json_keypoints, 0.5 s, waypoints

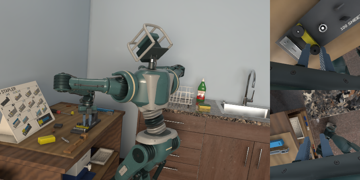R 356 -299 182, 0 0 -100, -86 -50 0, 25. L 305 255 56, 0 0 -100, -37 -93 0, 24. Base. Camera -863 1128 577, 65 -73 -19, -73 -68 9
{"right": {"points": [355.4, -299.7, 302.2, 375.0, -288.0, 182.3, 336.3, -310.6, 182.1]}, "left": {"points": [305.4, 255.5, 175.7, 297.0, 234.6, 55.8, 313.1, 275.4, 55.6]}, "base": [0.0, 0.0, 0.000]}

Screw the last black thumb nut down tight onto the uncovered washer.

{"right": {"points": [355.7, -299.5, 302.3, 375.3, -287.8, 182.4, 336.6, -310.4, 182.3]}, "left": {"points": [305.9, 255.1, 174.6, 281.7, 237.2, 54.8, 329.7, 271.7, 54.5]}, "base": [0.0, -0.1, 0.000]}
